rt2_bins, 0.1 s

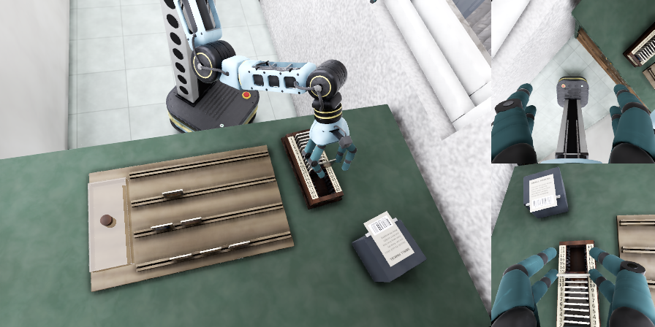R 637 -393 127, 51 -28 -81, -64 -76 -14, 46, tips 19 -31 131, 19 31 131, -19 32 131, -19 -31 131. L 494 -4 336, 0 0 -100, 0 -100 0, 112, tips 19 66 131, 19 -66 131, -19 -66 131, -19 66 131. Base. Camera 556 -771 759, -14 38 -92, 84 54 10

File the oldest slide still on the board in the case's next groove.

0 128 128 125 128 128 128 149 128 128 128 128 128 128 128 127 128 128 128 128 128 128 128 128 128 128 0 128 128 128 128 128 128 128 128 128 128 128 128 128 128 128
